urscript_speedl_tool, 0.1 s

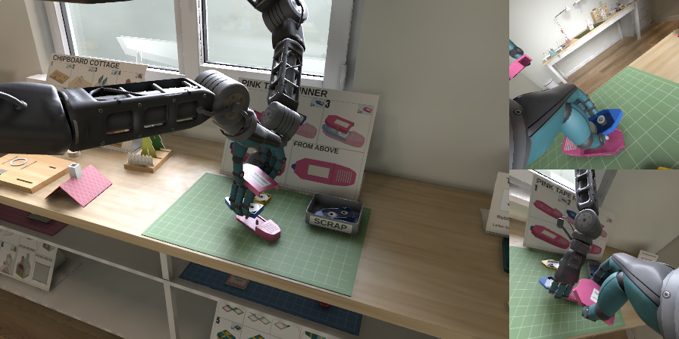R 5 389 686, -7 99 9, 76 -1 66, 45, tips 15 14 124, 21 74 125, 4 74 125, -13 73 122. L -15 534 789, -8 100 5, 52 0 85, 38, tips 15 -19 124, 21 -71 125, 4 -72 125, -12 -72 121. Base. Camera 593, 1 48 88, 100 -2 0

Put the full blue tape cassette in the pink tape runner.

speedl(in_tool([0.000, 0.000, 0.000, 0.00, 0.00, 0.00]), a=5) # right
rq_move(175) # right
set_thumb([0.000, 0.000, 0.000]) # right
set_index([0.000, 0.000, 0.000]) # right
set_middle([0.000, 0.000, 0.000]) # right
set_ring([0.000, 0.000, 0.000]) # right
speedl(in_tool([-0.025, 0.031, 0.026, -0.06, 0.04, 0.71]), a=5) # left
rq_move(194) # left
set_thumb([0.000, 0.000, 0.000]) # left
set_index([0.000, 0.000, 0.000]) # left
set_middle([0.000, 0.000, 0.000]) # left
set_ring([0.000, 0.000, 0.000]) # left
set_base([0.000, 0.000, 0.00])
